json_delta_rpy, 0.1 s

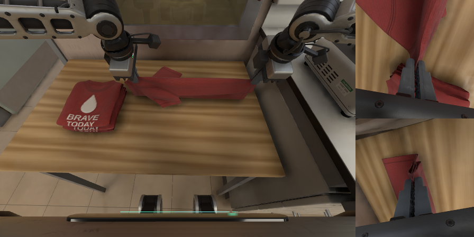R 478 -248 879, 31 0 -95, -95 2 -31, 3. L 485 138 879, 30 0 -95, -95 2 -30, 4. Base. Head 0 56. Camera 111 0 1200, 56 0 -83, 0 -100 0

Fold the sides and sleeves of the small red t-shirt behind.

{"right": {"position": {"x": -4.1, "y": -0.2, "z": -4.6}, "rotation": {"roll": 0.0, "pitch": -0.3, "yaw": 0.0}, "grip": 0.00}, "left": {"position": {"x": -4.7, "y": -0.1, "z": -4.4}, "grip": 0.01}}
